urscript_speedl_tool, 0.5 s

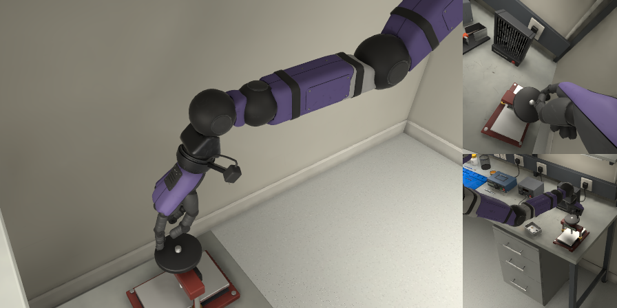R -70 567 486, 24 97 10, -88 26 -40, 0, tips 33 78 95, 28 111 115, 5 29 74, -8 26 68, -19 28 65. Camera 1562, 1 63 78, 100 -2 0

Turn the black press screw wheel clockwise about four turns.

speedl(in_tool([0.010, -0.027, -0.101, -0.03, -0.01, 0.00]), a=5)
rq_move(255)
set_thumb([0.000, 0.000, 0.000])
set_index([0.003, 0.001, 0.000])
set_middle([0.000, 0.000, 0.000])
set_ring([0.000, 0.000, 0.000])
set_little([0.000, 0.000, 0.000])
